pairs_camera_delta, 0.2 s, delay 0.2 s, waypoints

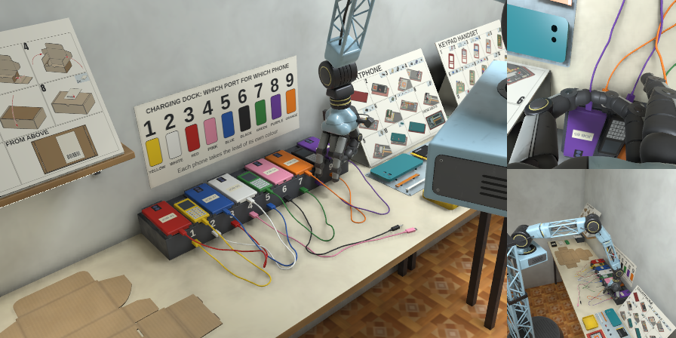R 279 -30 1559, 17 87 47, -69 45 -58, 0, tips 0 -12 159, 30 94 177, 0 6 162, -30 94 176. Base. Camera 822, -8 -87 -48

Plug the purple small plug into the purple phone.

position x=-6 y=-1 z=+5 rotation rx=-5.2 ry=-1.4 rz=+6.4 thumb thumb_x=+0 thumb_y=+15 thumb_z=-11 index index_x=+0 index_y=+0 index_z=-1 middle middle_x=+0 middle_y=-24 middle_z=-18 ring ring_x=+0 ring_y=+0 ring_z=+0 | base forward=+0 left=+0 turn_left=+0.0
